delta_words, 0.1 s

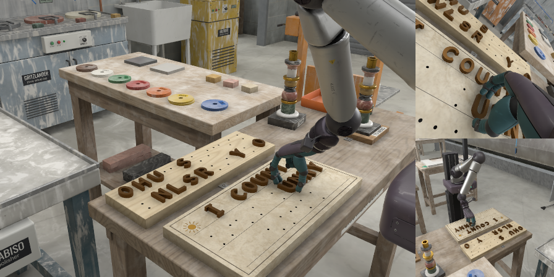R 214 552 908, 0 100 0, -73 0 68, 47, tips 14 14 125, 24 76 125, 6 77 125, -10 42 56, -22 42 51. Base. Camera 601, 0 43 90, 100 -1 0

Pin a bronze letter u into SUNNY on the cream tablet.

R left 1 up 16 open 9t501497500i500506500m500505500r500499506l501498505 B500500500
